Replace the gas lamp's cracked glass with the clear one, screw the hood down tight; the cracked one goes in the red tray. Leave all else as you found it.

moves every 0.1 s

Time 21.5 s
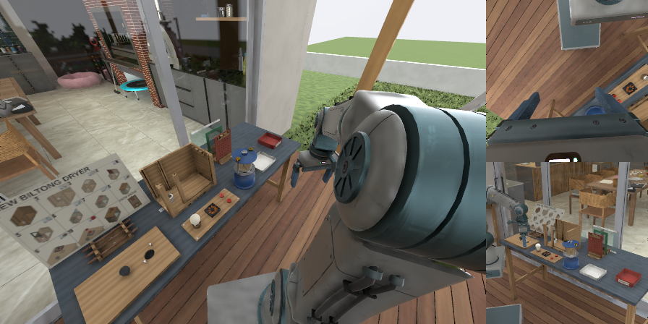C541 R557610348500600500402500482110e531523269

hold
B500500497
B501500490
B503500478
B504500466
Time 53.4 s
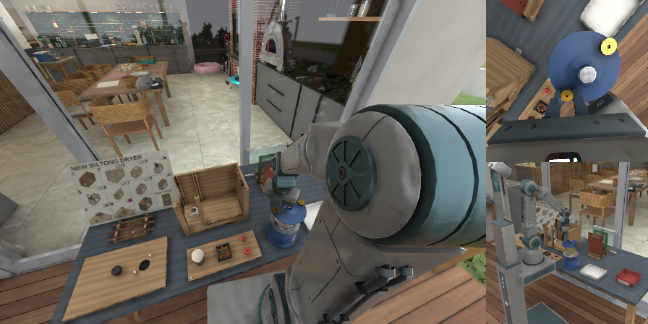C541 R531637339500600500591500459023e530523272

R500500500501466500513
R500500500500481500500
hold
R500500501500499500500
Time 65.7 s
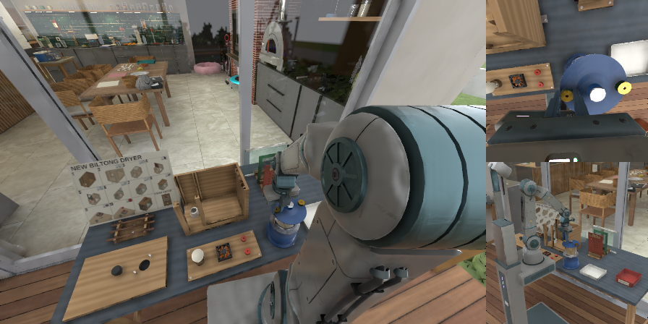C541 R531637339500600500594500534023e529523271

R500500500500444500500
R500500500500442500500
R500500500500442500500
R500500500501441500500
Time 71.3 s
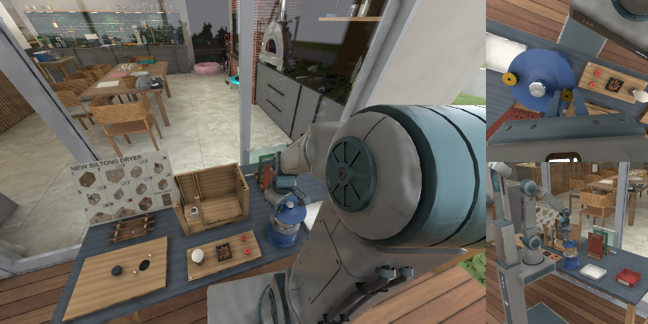C541 R531637339500600500430500428023e530523272

R500499500500447500500
R500499500500445500500
R500499500500445500500
R500499500500445500500
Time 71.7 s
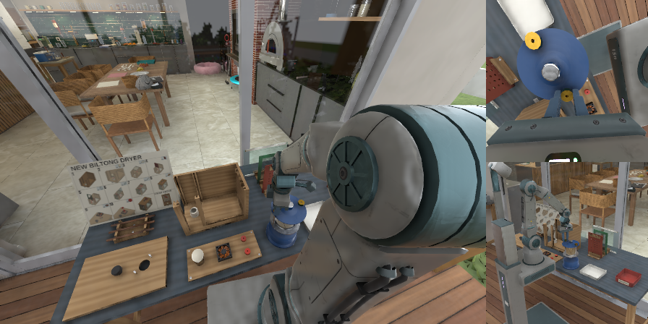C541 R531637339500600500500500400023e530523272

R500499500501445500500
R500499500501445500500
R500499500501445500500
R500499500501446500500
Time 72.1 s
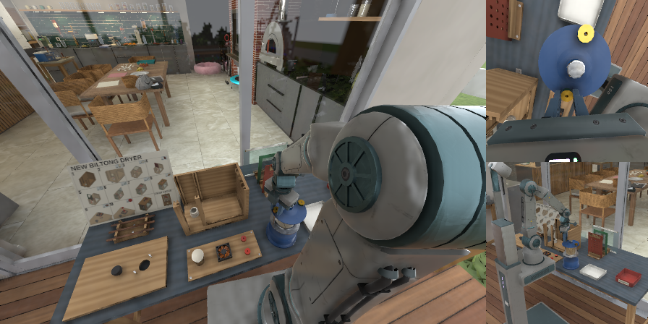C541 R531637339500600500570500428023e531523271

R500500500501455500500
R500500500500467500500
R500498500500482500500
R500495500
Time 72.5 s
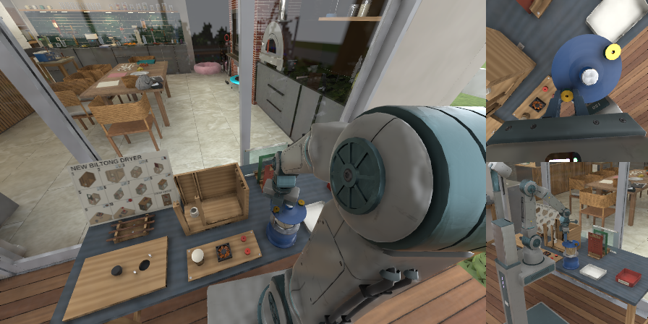C541 R531637339500600500592500461023e531523271

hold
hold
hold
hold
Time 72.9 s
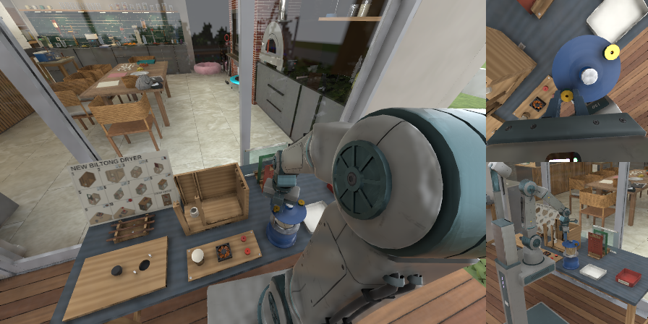C541 R531636339500600500592500461023e531523270

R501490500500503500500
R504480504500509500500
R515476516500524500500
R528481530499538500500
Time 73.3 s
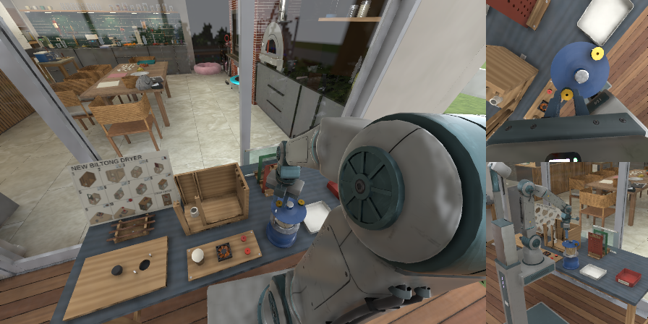C541 R535629343500600501581501442023e532522268

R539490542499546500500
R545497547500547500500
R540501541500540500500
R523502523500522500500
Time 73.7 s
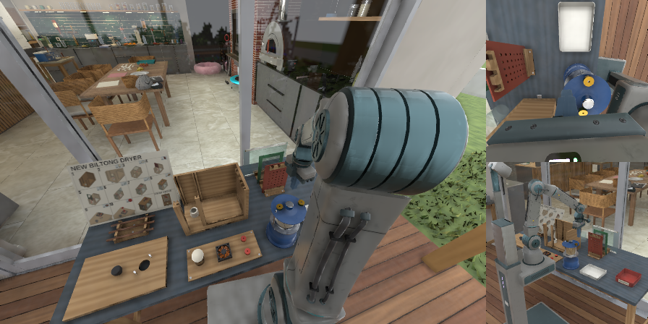C541 R551627359499600499534500406000e531524285

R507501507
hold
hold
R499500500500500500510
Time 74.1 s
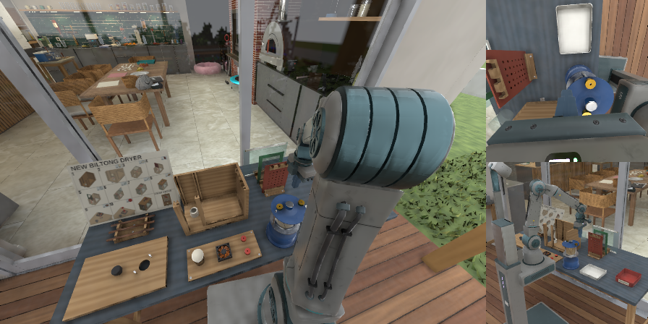C541 R551627360500600500533500406000e531524287

R495499495501502498508
R488498488501504496509
R478496479502506493500
R470495472502508491520
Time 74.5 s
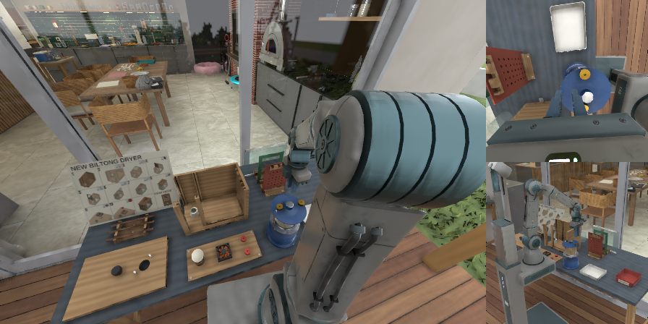C541 R545626354507600502527500404030e531523280

R466494468503509490500
R468494469502509490505
R475495475501507492500
R484497484500505495500
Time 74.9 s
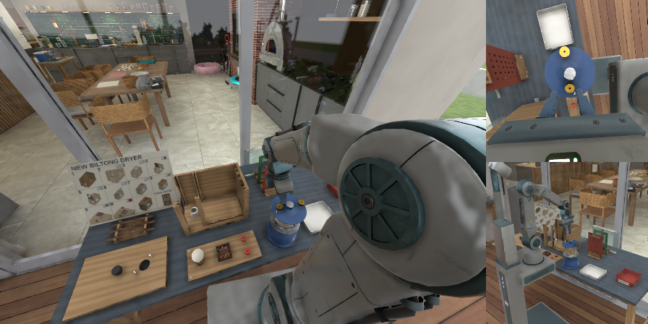C541 R533624343520598503516500401036e531523267

R492499492500503498500
hold
R500500500500500500500
hold
R500501500500499499500
